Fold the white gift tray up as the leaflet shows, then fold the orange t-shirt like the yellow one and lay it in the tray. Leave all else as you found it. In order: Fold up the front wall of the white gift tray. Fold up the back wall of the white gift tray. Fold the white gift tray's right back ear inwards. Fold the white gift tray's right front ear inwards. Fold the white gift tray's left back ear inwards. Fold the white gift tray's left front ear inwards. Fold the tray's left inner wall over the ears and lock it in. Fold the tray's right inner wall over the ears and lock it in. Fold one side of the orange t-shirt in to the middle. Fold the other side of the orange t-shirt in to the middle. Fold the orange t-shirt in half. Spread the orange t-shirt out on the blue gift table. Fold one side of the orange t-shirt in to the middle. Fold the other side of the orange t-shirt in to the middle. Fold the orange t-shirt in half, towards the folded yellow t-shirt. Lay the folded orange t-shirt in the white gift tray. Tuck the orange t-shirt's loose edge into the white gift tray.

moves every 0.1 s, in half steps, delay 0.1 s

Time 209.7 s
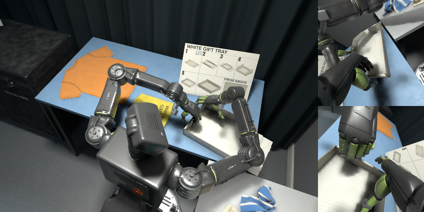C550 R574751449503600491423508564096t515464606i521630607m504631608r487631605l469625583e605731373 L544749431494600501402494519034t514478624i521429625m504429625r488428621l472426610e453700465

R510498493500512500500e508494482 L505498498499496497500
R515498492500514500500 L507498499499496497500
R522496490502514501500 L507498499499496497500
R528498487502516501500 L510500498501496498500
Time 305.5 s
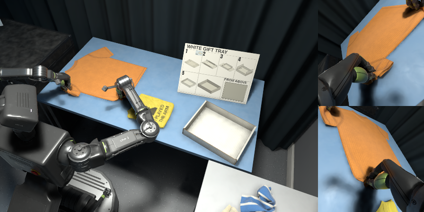C550 R447764489501600497466503594000t514541625i521552626m507551626r488547622l473549609e493732404 L365760498498600497447497415000t514459625i522448626m502449626r488453621l472451609e276712468

R500486504496510498500 L507466514499496502500
R502484505496510498500 L508466517499496502500
R504486506496510498500 L507468519496496503500
R502486505496510498500 L508470521
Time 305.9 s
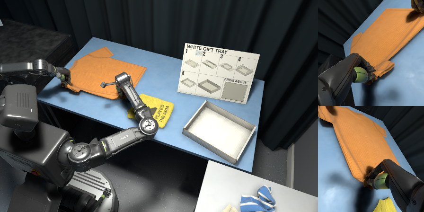C550 R447761490502600493473507596000t514541625i521552626m507551626r488547622l473549609e491730407 L366753502497600495449494414000t514459625i522448626m502449626r488453621l472451609e279709469

R502486505496510498500 L509470524497496501500
R503486508496510498500 L509472524497496501500e521480508
R505488509496510500500 L510474527499496502500
R503490508497510501500 L511476527499496502500
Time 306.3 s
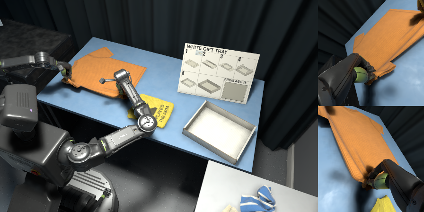C550 R448758492502599490480510597000t514541625i521552626m507551626r488547622l473549609e490727409 L368747507496600493452492413000t514459625i522448626m502449626r488453621l472451609e283705471

R505490509496512498500 L511478529497496501500
R504490511496510498500 L512480530497496501500
R502490510496510498500 L512482532499496502500
R503492508496510498500 L511486529499496502500
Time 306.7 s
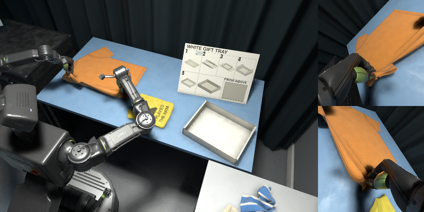C550 R449757494501599487488513598000t514541625i521552626m507551626r488547622l473549609e488726412 L371743514496599491454490412000t514459625i522448626m502449626r488453621l472451609e288703473

L508492517
R500498500500502500500i498477489 L503496504500500500500
R501498498
hold
hold
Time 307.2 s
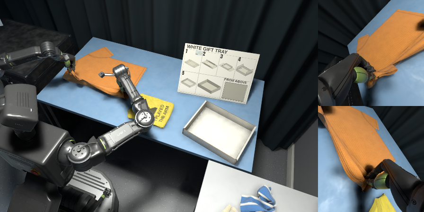C550 R449756495501599486492514599000t515541625i522552626m507551626r488547622l473549609e487725414 L372742517495599490455489411000t514459625i522448626m502449626r488453621l472451609e292702474

hold
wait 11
R502496501500502500500 L501498503499500502500
R502494505500504500500 L504498511
R504494511500506500500 L509498519497498501500
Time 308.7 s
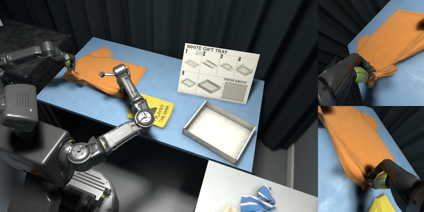C550 R449756496501599486493514599000t515541625i522552626m507551626r488547622l473549609e487725414 L372742518494599489455488411000t514459625i522448626m502449626r488453621l472451609e292702474

R507494514498508499500 L510498527497496501500
R508492517498510499500 L512498530497496501500
R509492519500510500500 L512498530497496501500
R509494519500508500500 L512498530496496503500
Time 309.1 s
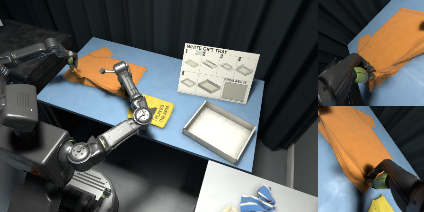C550 R451755499500599485499515599000t515541625i522552626m507551626r488547622l473549609e484723416 L375742525494599487458486411000t514459625i522448626m502449626r488453621l472451609e297702476

R509496519500508500500 L512500530496496503500
R510498520498508499500 L511504529497494501500
R508498521498508499500 L511508529497494501500
R508500521500508500500 L511514529497494501500
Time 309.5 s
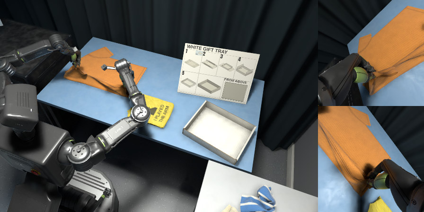C550 R453755504499599483505517598000t515541625i522552626m507551626r488547622l473549609e482723420 L377742532493598484461482409000t514459625i522448626m502449626r488453621l472451609e305702478

R509502519500506500500 L510518527499494502500
R509504518498506499500 L509520524499496502500
R508502517500506500500 L510520522497496501500
R508504517500508500500 L508524521
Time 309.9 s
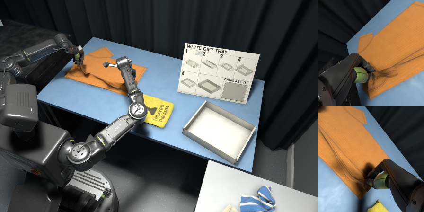C550 R455756509498598482510518598000t515541625i522552626m507551626r488547622l473549609e478722423 L380747538493598481465480409000t514459625i522448626m502449626r488453621l472451609e311704480

R507506514500508500500 L507524519500498500500
R505508513501506498500 L506526516500498500500
R506508511501506498500 L505526513
R504506506 L503520508
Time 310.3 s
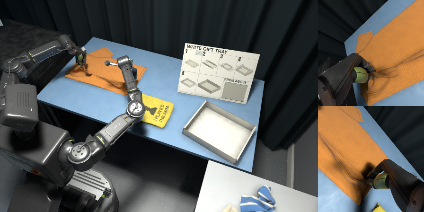C550 R456757513497598482515518597000t515541625i522552626m507551626r488547622l473549609e475722426 L381753542493598480467479408000t514459625i522448626m502449626r488453621l472451609e316707481

R503504504502502501500e496496503 L501512503e505508503
L500504500e506498501
R501496498500502500500 Le506498501
hold
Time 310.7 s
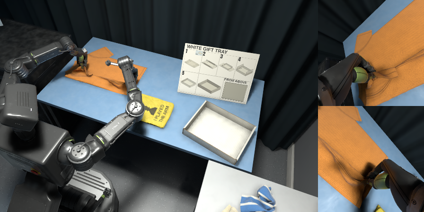C550 R457759514496598483517517597000t515541625i522552626m507551626r488547622l473549609e475722426 L382756543493598480466479408000t514459625i522448626m502449626r488453621l472451609e317708481

hold
hold
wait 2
L497496496
hold
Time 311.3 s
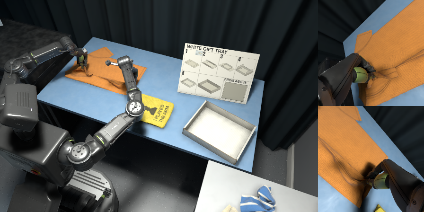C550 R457758514497598483517518597000t515541625i522552626m507551626r488547622l473549609e475722426 L382756543493598480466479408000t514459625i522448626m502449626r488453621l472451609e318708481

hold
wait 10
R498500499 L500500500
R500502500502502501500 L501504503
R502506501504502500500 L502510505503500499500
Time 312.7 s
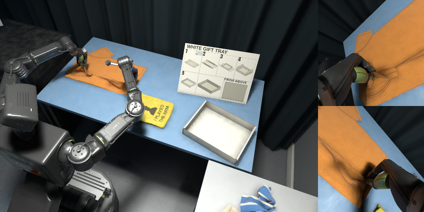C550 R457759514496598483517518597000t515541625i522552626m507551626r488547622l473549609e475722426 L381756544493598480466479408000t514459625i522448626m502449626r488453621l472451609e317708481

R502508501505504498500 L504514506
R499508502505504498500 L502516505504500500500
R501508503504504500500 L502518505505500498500
R502510501504506500500 L501518503505500498500
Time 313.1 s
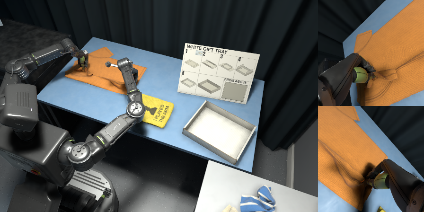C550 R457761515497599486520514597000t515541625i522552626m507551626r488547622l473549609e476723426 L382760545494598483466482408000t514459625i522448626m502449626r488453621l472451609e318710482

R500510500505506498500 L501516503505500498500
R499506497 L501512503
R499502497503502499500 L500508500503500499500
R501500498
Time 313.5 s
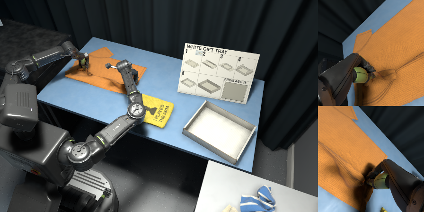C550 R457763515497599489523511597000t515541625i522552626m507551626r488547622l473549609e476725425 L383763547495599486466485407000t514459625i522448626m502449626r488453621l472451609e317712482

hold
L499498497
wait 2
R500498500t505536481i497479490m498489493r500502500l499501500 L500498500503500499500t506463481i496520490m503511494r500498500l500499500
R501498503503500499500t503518491i499496498m498499497r499508501l498509502 L501498503t504481491i498507496m502500497r499491501l498491501
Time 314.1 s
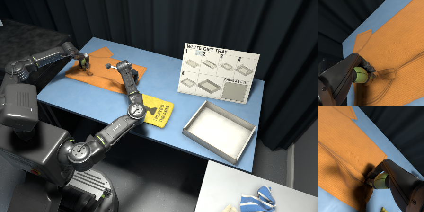C550 R458763515497599490524511597000t515541625i522552626m507551626r488547622l473549609e477725425 L383764547495599486466485407000t514459625i523448626m502449626r488453621l472451609e317712482

R501498503504500500500t501491499i499512500m498512500r499518501l498521501 L502498505505500498500t501508498i499487500m501488500r499482501l498479501
R501498503504500500500t500477500i499519500m499521499r500521501l500522500 L505498504505500498500t501522499i500479499m500480499r500479501l500477500
R502496505t500474500i499521498m499520499r501521500 L503498504505500498500t501526500i498479499m500481499r501480500
R500496504503500499500t500483501i500513499r501511499l501508499 L503496504t500518500i499487499m500487499r501488499l501492499
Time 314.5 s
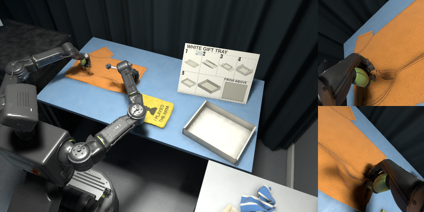C550 R458763517498600492524508597023t515529624i521566626m504567625r487566623l471570610e477726424 L383764548496599490466489407023t515471624i522433626m504433625r487433622l471429610e316713482

R501498503505500498500t500495500i500505499m500504500r500505499l501505499 L500496504504500497500t500506500i499496500m500495500l501496499
R504498502 L502496505505500498500t500500501
R503498504503500499500 L500498504505500498500
R500498504504500500500l500501500 L503498504505500498500t500499500i500501500l500499500
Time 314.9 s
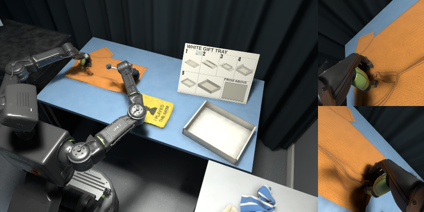C550 R459763518498600495524506597041t515519624i521575625m504575625r487574622l473576609e477726424 L384764550497600493466492406042t515482624i521425625m504425625r488425621l473424609e316713482

R501498503 L503498504
R501498503503500499500 L503496504505500498500
R501498503504500500500 L503496504
R501498503504500500500 L500498504505500498500
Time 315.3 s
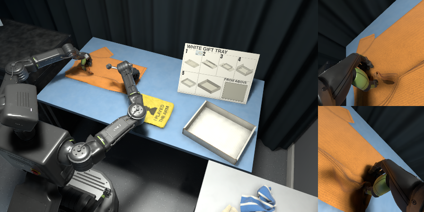C550 R459763519499600497524503597041t515519624i521575625m504575625r487575622l473577609e477726424 L384764551499600496466496406040t515481624i521426625m504425625r488425621l473423609e316713482

R503498504503500499500 L503498504
R501498503504500497500 L501498503504500497500
L501498503503500499500
hold
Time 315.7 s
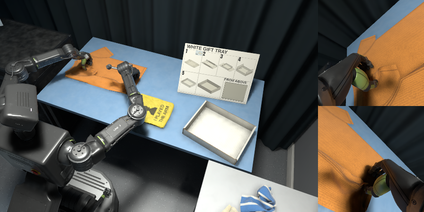C550 R459763520500600500524500597041t515519624i521575625m504575625r487575622l473577609e477727424 L385764552500600499466499406041t515481624i521426625m504425625r488425621l473423609e316713482

L499496497
R500498500
hold
hold
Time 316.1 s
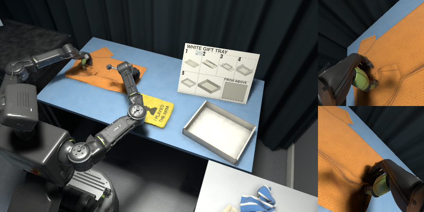C550 R460763520500600500524500597041t515519624i521575625m504575625r487575622l473577609e477727424 L385764552500600499466499406041t515481624i521426625m504425625r488425621l473423609e316713482

hold
R499494497500502500500t500502500i500498500m500498500r500499500l500499500 L501498503t500503500i500497500m500497500r500497500l500497500
R499492497t500505499i500499500m500499500r500496500l500495500 L503498508500498500500
R499488497500506500500t500502500i500498500m500499500r500499500l500499500 L507496514m500498500
R500484496500510500500t500506499i500498500m500499500r500496500l500496500 L506494520500498500500
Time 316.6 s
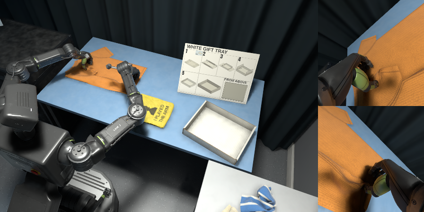C550 R459762520500600500525500597037t515522624i521574625m504573625r487572622l473574609e477726424 L385764554500600499467499406045t515483624i521423625m504423625r488422621l473420609e317714482

R500482496500512500500t500499500i500501500m500501500r500500499l500501500 L506494520500496500500
R500480496500514500500i500500501m500500501r500501500l500501500 L506494516500494500500
R500480496502518501500 L506492511502494501500
R502482492500522500500i500499500m500499500 L505490509502494501500
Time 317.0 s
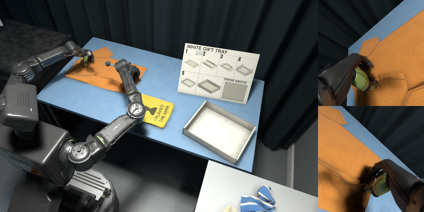C550 R459759520499600500535500594037t515522624i521573626m504574626r487572621l473574609e476724425 L387763559500600499470499405046t515484624i521423625m504422625r488422621l473420609e323714482

R505482489500524500500r500501500 L504486506502492501500
R505480489500526500500e493482506 L504486506501492498500
R506482487501528498500e492482507 L505484504501492498500
R506484487501528498500e493484506 L504484502500490500500
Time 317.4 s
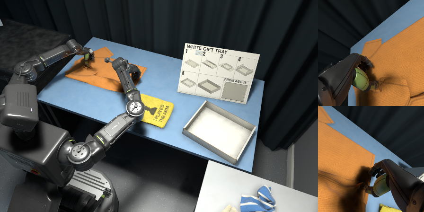C550 R461755518499600500553500585036t515521624i521572625m504573625r487573622l473575609e475722426 L388760561500600499475499403046t515484624i521423625m504422625r488422621l473420609e327714482

R506484487500528500500e489492510 L503482499500492500500
R508484488500528500500e489490508 L503482499502492501500
R506490487498526499500 L504484497500492500500
R505486489500526500500 L506478496500492500500
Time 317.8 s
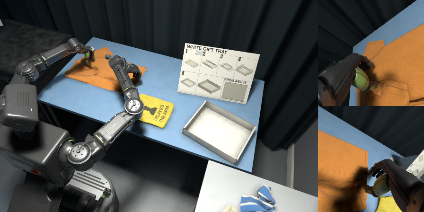C550 R462752516499600501569500572036t515521624i521572625m504573625r487573622l473575609e474719427 L389757561500600499481499402046t515484624i521423625m504422625r488422621l473420609e330712482

R506490487500526500500 L507480494500492500500
R506488487500526500500 L507478494502494501500
R503490488500526500500 L507478494500494500500
R503492488500524500500 L508478493500494500500
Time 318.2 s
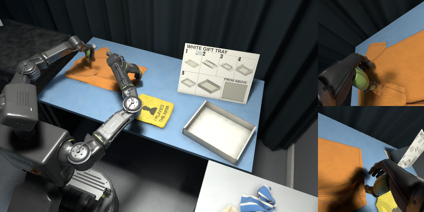C550 R463751513499600501582500557036t515521624i521572625m504573625r487573622l473575609e472717428 L391753561500600499487499401046t515484624i521423625m504422625r488422621l473420609e333710481

R502494490498516499500 L507482494500496500500
R503496495498510499500 L503490495500498500500
L500494496
R499498497
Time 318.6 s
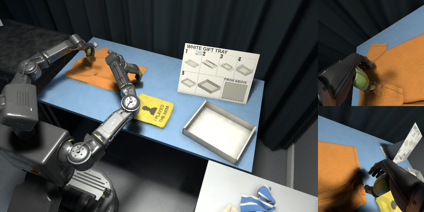C550 R464750512499600500588501547036t515521624i521572625m504573625r487573622l473575609e470717430 L392750560500600499489499401046t515484624i521423625m504422625r488422621l473420609e336708480

hold
hold
hold
B506501500
B518502500
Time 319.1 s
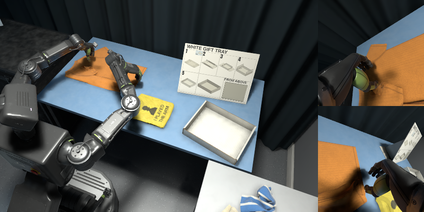C550 R464750512499600500588501547036t515521624i521572625m504573625r487573622l473575609e470717430 L392750560500600499489499401046t515484624i521423625m504422625r488422621l473420609e336708480

R501500503 B530503500
R501504507500500500500 B539504499
B545505499
B548505499
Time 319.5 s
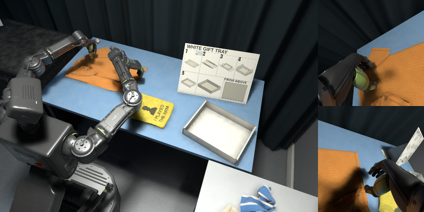C550 R467750523499600500588500547036t515521624i521572625m504573625r487573622l473575609e473717441 L395750571500600499489499401046t515484624i521423625m504422625r488422621l473420609e339708492

B549505500
B545505500
B539504500
B529503499
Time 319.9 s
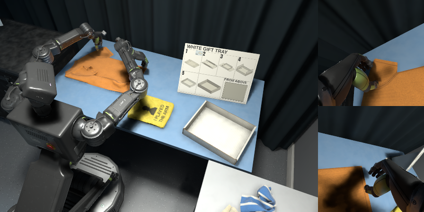C550 R473750544499600500588500547036t515521624i521572625m504573625r487573622l473575609e478717461 L401750592500600499489499401046t515484624i521423625m504422625r488422621l473420609e344708512

R499494493 B517502499
hold
hold
hold
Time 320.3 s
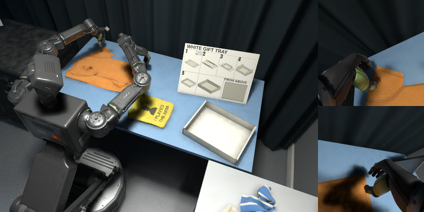C550 R475750552499600500588500547036t515521624i521572625m504573625r487573622l473575609e481717469 L403750600500600499489499401046t515484624i521423625m504422625r488422621l473420609e345707520

hold
hold
hold
hold
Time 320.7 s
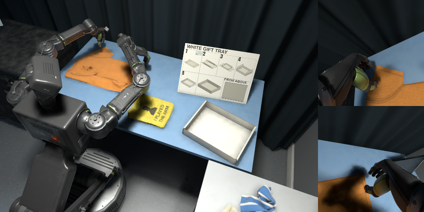C550 R475750551499600500588500547036t515521624i521572625m504573625r487573622l473575609e480717469 L403750599500600499489499401046t515484624i521423625m504422625r488422621l473420609e346708520

hold
hold
hold
R500500500500494500500 Lt500499500r500505500l500504500
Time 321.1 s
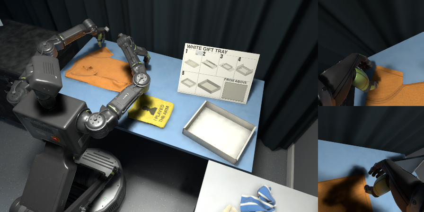C550 R475750551499600500588500547036t515521624i521572625m504573625r487573622l473575609e481717469 L403750599500600499489499401046t515484624i521423625m504422625r488422621l473420609e346708520

R498500499500488500500 L501500498t500490499i500505500m500502500
R499502497500478500500 L502502501t500496500m500505500
R501506498500470500500 L502506501t501489498i500506499m500504499
R503510499500468500500 L502510501t500501500i500501500m500503500l500501500
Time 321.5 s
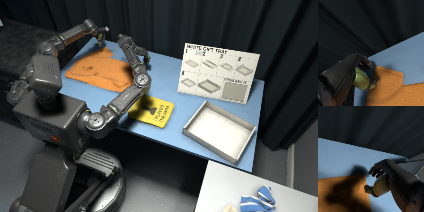C550 R475750552500600500584500555036t515521624i521572625m504573625r487573622l473575609e483718467 L403750600500600499489499401037t515478624i521427625m504425625r488427621l473424609e347708520

R500512500500468500500 L501512503502500501500t500492499i500504500
R498514499500468500500 L500514504t499505502i500499501
R498516499500470500500 L501516503t499504501
R500518500500474500500 L501518503
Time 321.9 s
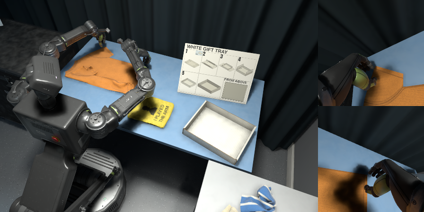C550 R475754552500600500568500573036t515521624i521572625m504573625r487573622l473575609e487720464 L404754601500600500489500401030t515474624i521430625m504427625r488427621l473425609e349710520

R501520498502476501500 L499520502t500502500i500499500
R501522498502478501500 L499520502
R500522500500478500500 L501522503
R498524499500480500500 L501526503
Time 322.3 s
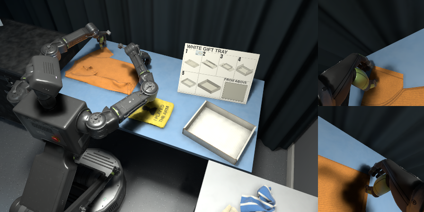C550 R476758552500600500553500585036t515521624i521572625m504573625r487573622l473575609e491724460 L404758602500600500489500401036t515479624i521428626m504428625r488427621l473425609e350713520

R498524499500484500500e506512492 L499528502
R498520499500490500500e504504495 L500520500
R498512499500494500500e501506498 L498512499
Re500504500 L497506496
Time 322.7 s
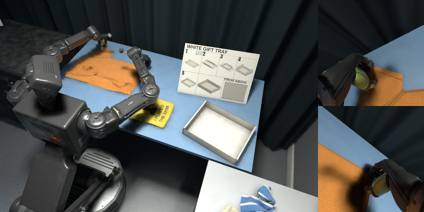C550 R475764552500600500542500591036t515521624i521572625m504573625r487573622l473575609e492726459 L405764603500600500489500401036t515479624i521428626m504428625r488427621l473425609e351716520

R498496499502500501500
hold
hold
hold
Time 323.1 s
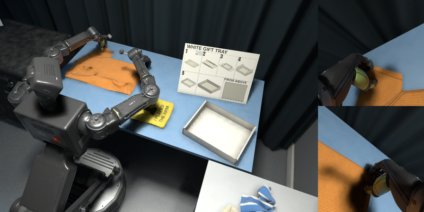C550 R475765552500600500541500591036t515521624i521572625m504573625r487573622l473575609e493727458 L405765603500600500489500401036t515479624i521428626m504428625r488427621l473425609e352717520

hold
hold
L496500498
hold
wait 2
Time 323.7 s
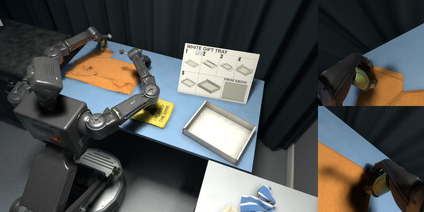C550 R475765552500600500541500591036t515521624i521572625m504573625r487573622l473575609e493727458 L404765603500600500489500401036t515479624i521428626m504428625r488427621l473425609e352717520

hold
R498500499 L499502497
R498502499 L499504497
R499502497 L497504496
R499502497 L497504496
L497506496
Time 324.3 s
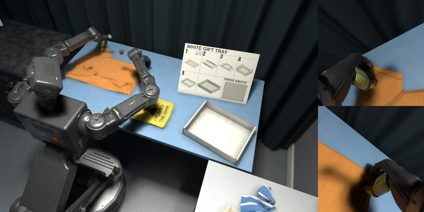C550 R475765552500600500541500591036t515521624i521572625m504573625r487573622l473575609e493727458 L404766603500600500489500401036t515479624i521428626m504428625r488427621l473425609e351718520

R500502500
R500502500 Li500499500
R498502499 L499506497
R498504499 Lt501501500
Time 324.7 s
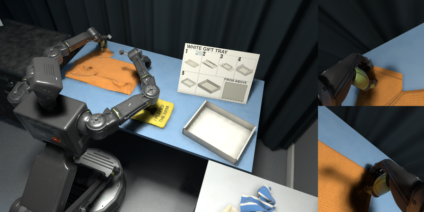C550 R476766552500600500541500591036t515521624i521572625m504572625r487573622l473575609e493727458 L404766603500600500489500401036t515479624i521427625m504428625r488427621l473425609e351718520

Ri500501500m500501500 L499508497
Lm500499500
R498506499t500499501
Lt501501500
hold
Rm500501501
Ri500501501
R499506497t500505500i500496500m500496500r500495500l500495500 L498506495t500496500i500505500m500504500r500505500l500505500
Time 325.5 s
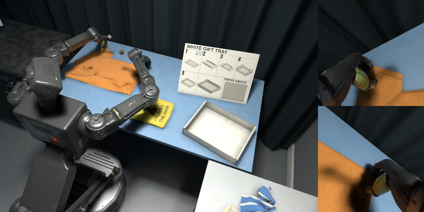C550 R475766552500600500541500591037t515521625i521573625m504573625r487573622l473575609e492727458 L404766603500600500489500401037t515479624i521427625m504427625r488427621l473425609e352718520

R498506495i500495500m500495500 L499506493
R497504492t500506500i500494500m500495500r500495500l500495500 L497506492t500496500m500505500r500505500l500505500
R497504492t501506500i500495500m500495500r500495500l500495500 L497508492t500496500i500505500m500504500r500505500l500505500
R497506492t501505500i500495500m500495500r500495500l500495500 L497506492i500505500m500504500r500505500l500505500
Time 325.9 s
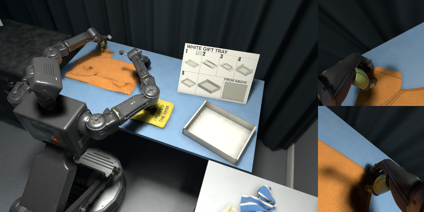C550 R475766552500600500541500591027t514525625i521567626m504568625r487568622l473569609e493727458 L404766602500600500489500401028t515475624i521432625m504432625r488432621l473430609e350718520

R497506492t500506500i500494500m500495500r500495500l500495500 L498506490t500497500i500505500m500504500r500505500l500505500
R497506492t500506500i500495500m500495500r500495500l500495500 L498508490t500497500i500505500m500504500r500505500l500505500
R497506492t500506500i500494500m500495500r500495500l500495500 L498506490t500497500i500505500m500504500r500505500l500504500
R497504492t501506500i500494500m500495500r500495500l500495500 L496506489t500497500i500505500m500504500r500505500l500504500
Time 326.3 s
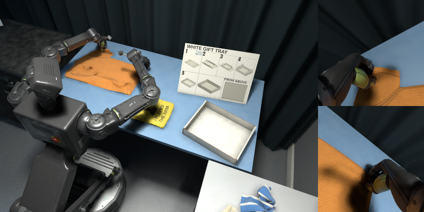C550 R474766550500600500541500591015t514531625i521561626m504561625r487561622l473563609e494727457 L404766601500600500489500401018t515471624i521438625m504437625r488439622l473437609e348717521

R499506493t501506500i500494500m500495500r500495500l500495500 L498508490t500497500i500505500m500504500r500505500l500504500
R497506492t501506499i500494499m500495500r500495500l500495500 L498508490t500497500i500505500m500504500r500505500l500504500
R497506492t500507499i500493499m500495500r500494500l500495500 L498506490i500505500m500504500r500505500l500504500
R497506492t500507499m500495500r500494500l500495500 L497506492t500497500i500505500m500504500r500505500l500504500
